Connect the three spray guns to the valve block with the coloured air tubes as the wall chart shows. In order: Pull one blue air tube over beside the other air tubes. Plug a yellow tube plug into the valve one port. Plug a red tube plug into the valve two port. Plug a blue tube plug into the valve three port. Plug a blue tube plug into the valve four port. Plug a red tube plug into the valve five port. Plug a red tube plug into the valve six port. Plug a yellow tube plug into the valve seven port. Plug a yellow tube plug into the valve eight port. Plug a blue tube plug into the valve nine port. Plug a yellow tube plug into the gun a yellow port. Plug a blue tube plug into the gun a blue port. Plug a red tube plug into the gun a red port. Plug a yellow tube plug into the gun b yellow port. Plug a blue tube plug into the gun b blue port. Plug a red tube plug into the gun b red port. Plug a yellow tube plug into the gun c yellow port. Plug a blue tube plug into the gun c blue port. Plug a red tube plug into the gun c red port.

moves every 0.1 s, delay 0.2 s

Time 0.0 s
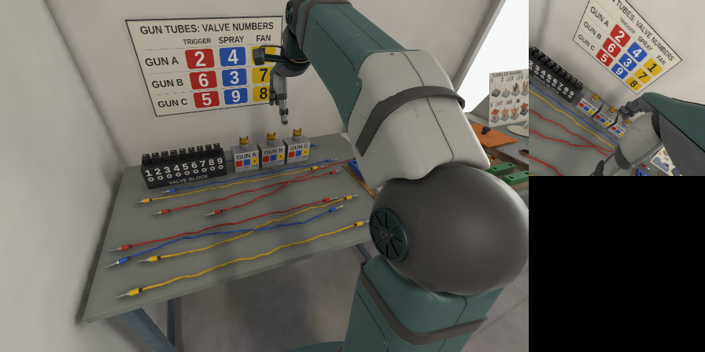C539 R503559388499600500482500598096t515488623i521606624m504606625e528536278 E490539

hold
R500499500
R500497500e500496500
R500493500e500492500
R500489500e500488500
R500485500e500485500
R500482500e500481500
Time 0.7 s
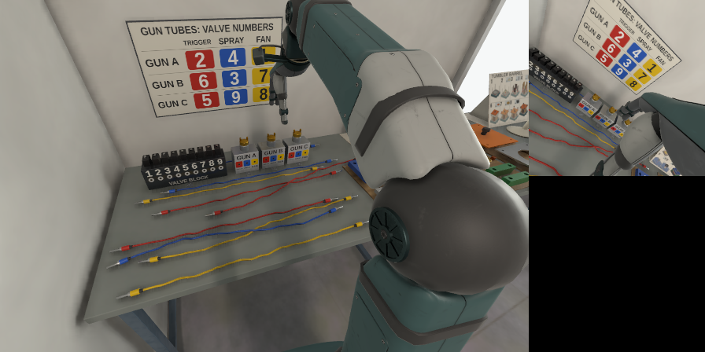C539 R503559388499600500482500598096t515488623i521606624m504606625e528536278 E490539

R500479500e500479500
R500475500e500478501
R500472500e500478502
R500474500e500478501
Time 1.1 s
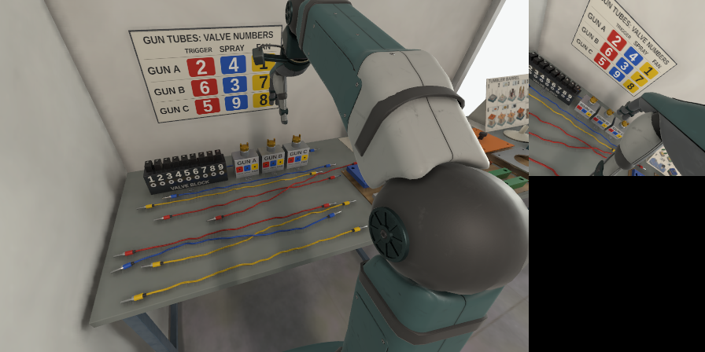C539 R503558388499600500482500598096t515488623i521606624m504606625e528535278 E490539

R500478500e500478500
R500478500e500478500
R501477500e500478500
R501478500e500478500
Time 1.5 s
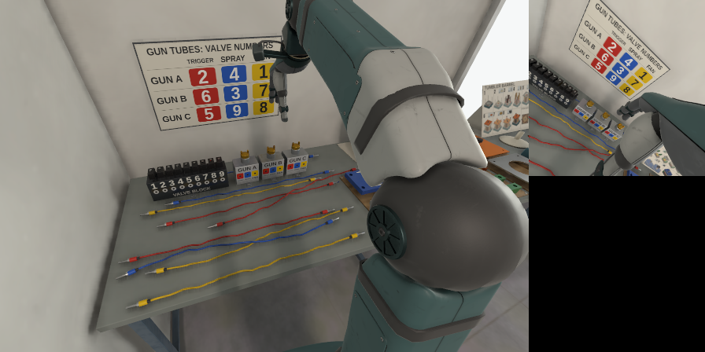C539 R503557388499600500482500598096t515488623i521606624m504606625e528535279 E490539

R500480500e500478499
R500479500e500478500
R500477500e500478500
R500478500e500478500
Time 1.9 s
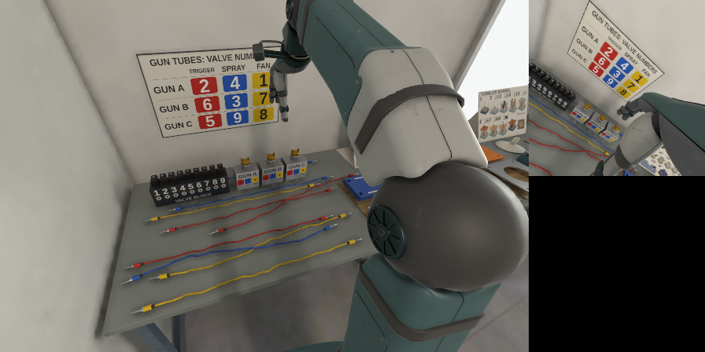C539 R503557388499600500482500598096t515488623i521606624m504606625e528535279 E490539

R500478500e500478500
R500478500e500478500
R500479500e500478500
R500478500e500478500
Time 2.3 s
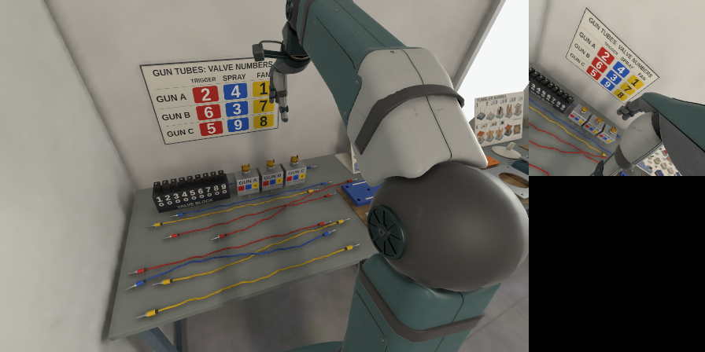C539 R503557388499600500482500598096t515488623i521606624m504606625e528535279 E490539

R500478500e500478500
R500477500e500478500
R500478500e500478500
R500478500e500478500
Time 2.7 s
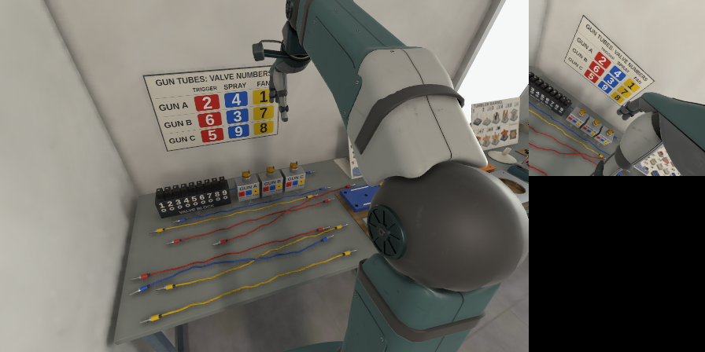C539 R503557388499600500482500598096t515488623i521606624m504606625e528535279 E490539

R500479500e500478500
R500478500e500478500
R500478500e500478500
R500479500e500478499
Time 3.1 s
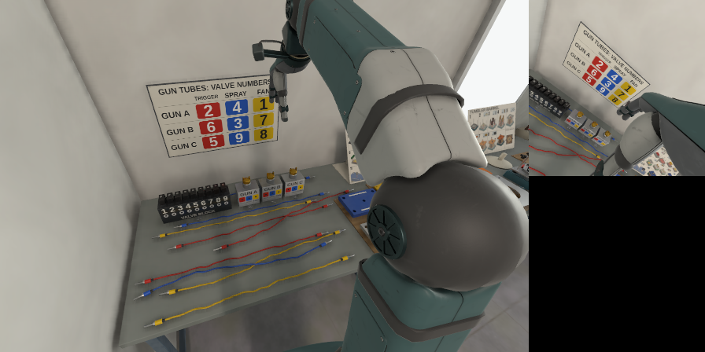C539 R503557388499600500482500598096t515488623i521606624m504606625e528535279 E490539

R500478500e500478500
R501478500e500478500
R501479500e500478500
R500479500e500478500
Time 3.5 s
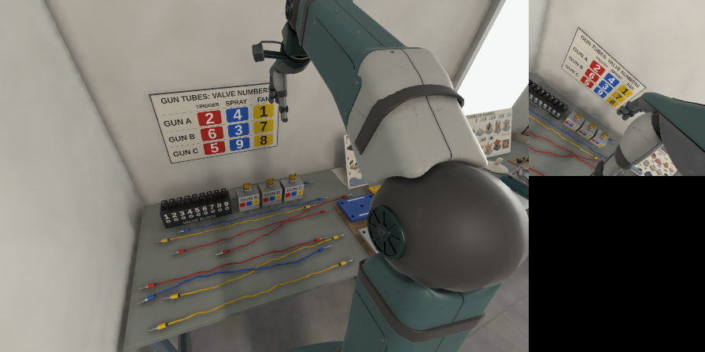C539 R503557388499600500482500598096t515488623i521606624m504606625e528535279 E490539

R500478500e500478500
R500478500e500478500
R500478500e500478500
R500478500e500478500
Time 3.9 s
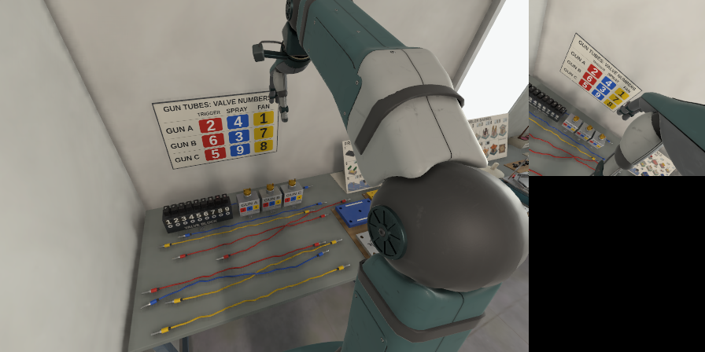C539 R503557388499600500482500598096t515488623i521606624m504606625e528535279 E490539

R500479500e500478500
R500482500e500478499
R500485500e500479498
R500488500e500485498
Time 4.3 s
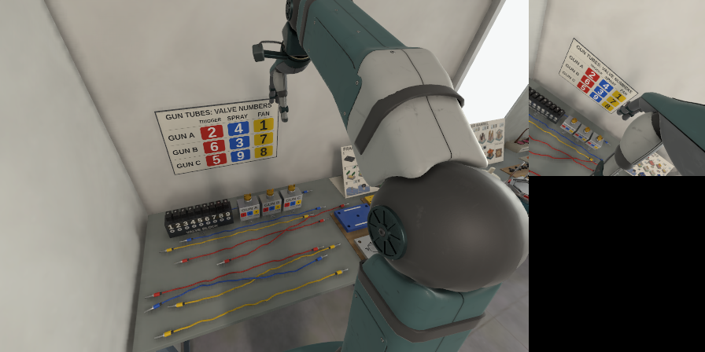C539 R503558388499600500482500598096t515488623i521606624m504606625e528535278 E490539

R500492500e500491499
hold
hold
hold
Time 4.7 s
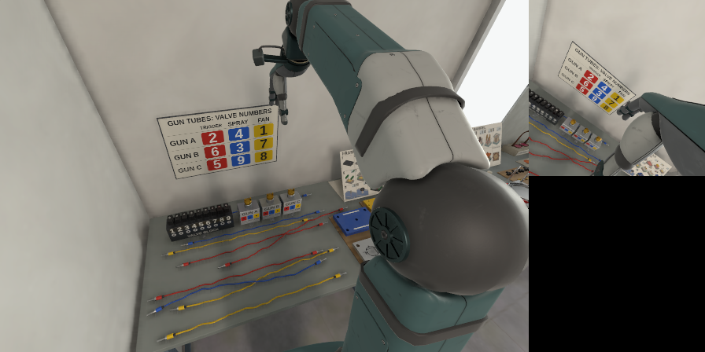C539 R503559388499600500482500598096t515488623i521606624m504606625e528536278 E490539

hold
hold
Ri498500500m500487500
Ri496500500m500461491
Ri495500500m501444468
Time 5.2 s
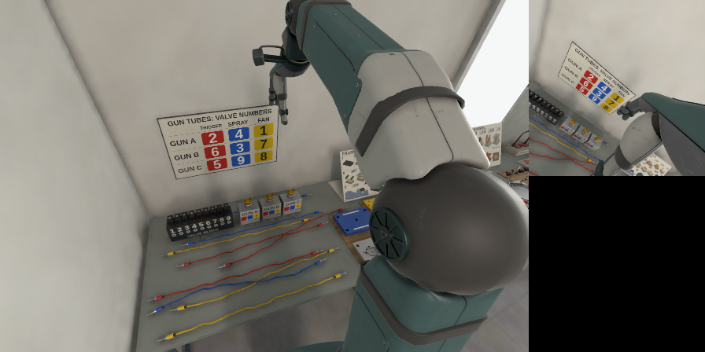C539 R503559388499600500482500598096t515488623i521606624m504603625e528536278 E490539

Rm502454454
Ri498500500m502478460
hold
hold
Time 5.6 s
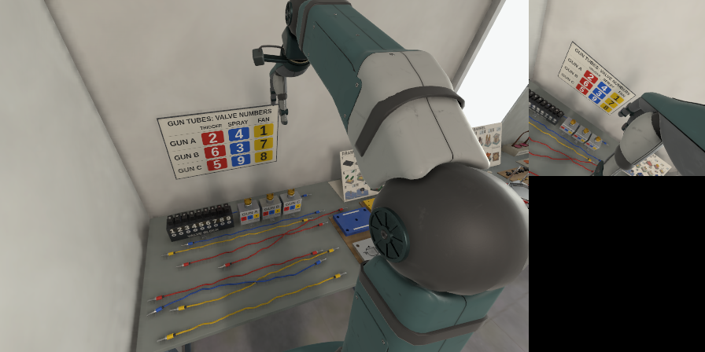C539 R503559388499600500482500598071t515488623i516604624m506544581e528536278 E490539

hold
R507507506500502500500t500509501i500491501
R515517512500504500500t500511501i500489501
R525528521499506500500t500513501i500487500
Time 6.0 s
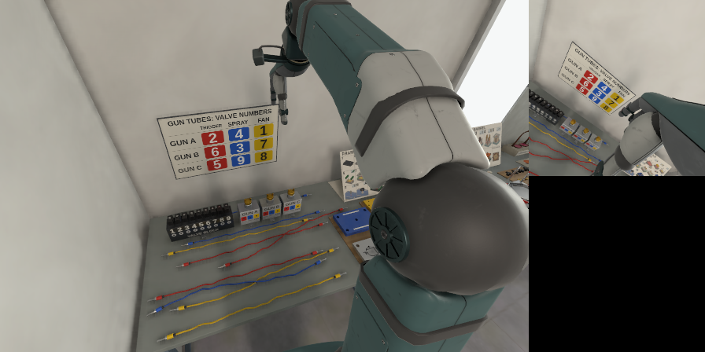C539 R504560389499600500483500599068t515490624i516603625m506544575e528537278 E490539

R533535526499507500500t500511496i499487490
R539541528499508500500t500512490i500486484
R543544526499509500500t501513483i501489484
R546545522499509500500t500510486i501490492
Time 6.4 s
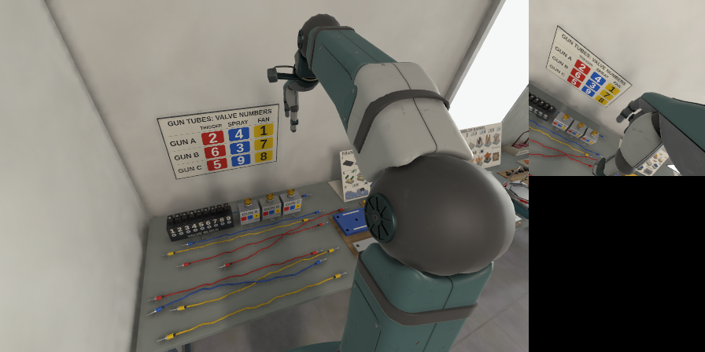C539 R516574398499600498493501600041t516507621i515582616m506544574e529538283 E490539

R547546519500509500500t500511491i501490497
R549547515500509500500t501510497
R550547512499509500500t502510499i501495500
R550546508499509500500t500504499i500498499
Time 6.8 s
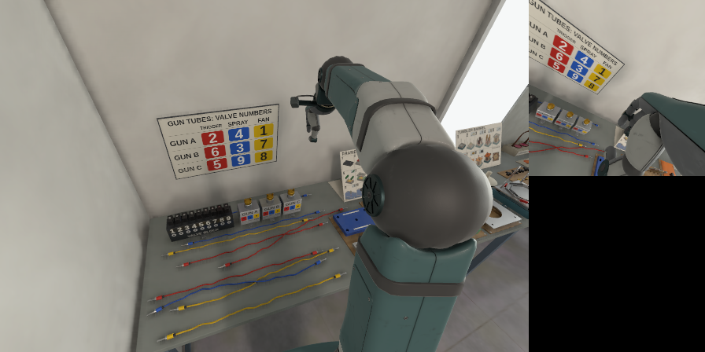C539 R534593406499600497507503600021t516521607i517570608m506544574e532539290 E490539

R550547505500509500500t500507497i502490496m500500498
R551547501500509500500t499500500i500498500m500499500
R550546497499509500500t501500501
R550546493499509500500t501504499i501495499m500500499
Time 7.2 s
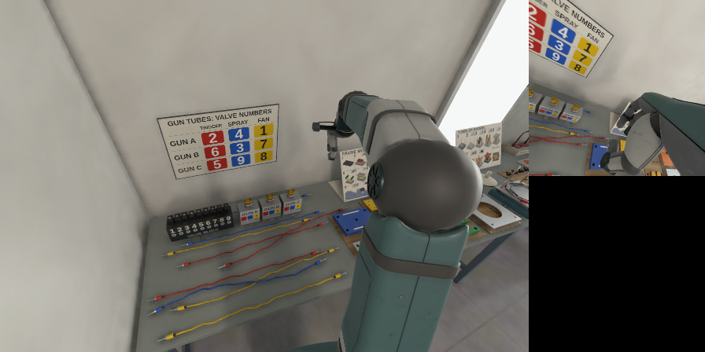C539 R554613409498600496520504598010t517529605i518563605m506544573e537542296 E490539

R549547489499509500500t502515494i503485493m500500497
R548547485499509500500t500499501i500502501m500500501
R547546482499509500500m500500502
R546546479499509500500t499492503i498510504
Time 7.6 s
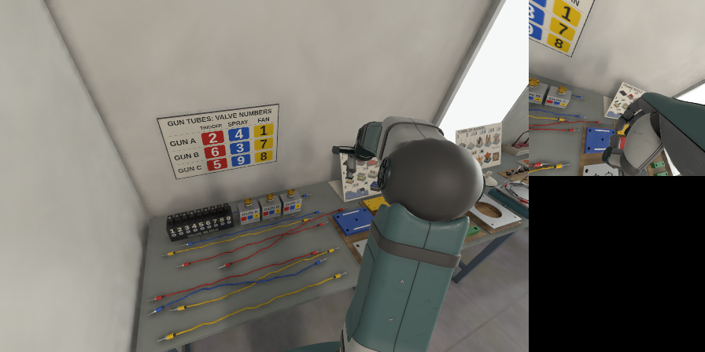C539 R573632405497600494533506594000t518536603i520556603m506543572e543545302 E490539

R545546476500509500500
R543545472500509500500
R541545468499509500500
R539544465499510500500
